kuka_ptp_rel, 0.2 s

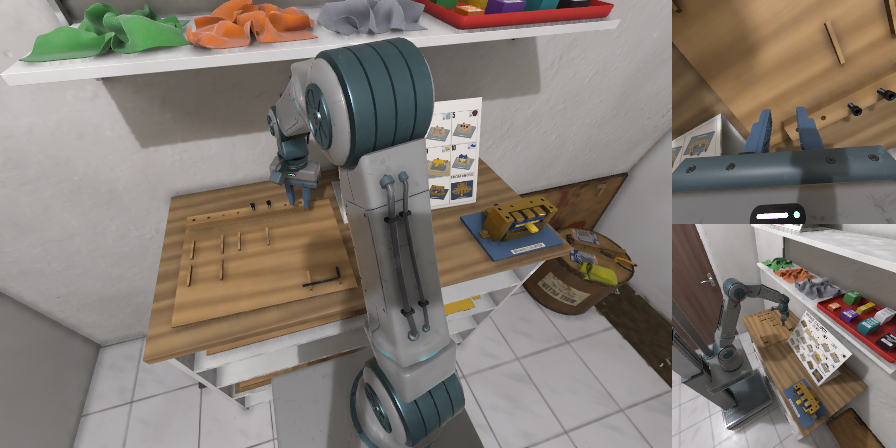R joints -12 22 -3 103 2 55 -144, 540 83 97, -1 0 -100, 46 89 0, 29. Torso joints 462. Base. Head -15 49. Camera -1 129 611, 64 -17 -75, -26 -96 0

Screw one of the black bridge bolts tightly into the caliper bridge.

PTP_REL {A1 -2.42, A2 3.94, A3 2.38, A4 -5.93, A5 -1.19, A6 1.53, A7 -0.09}
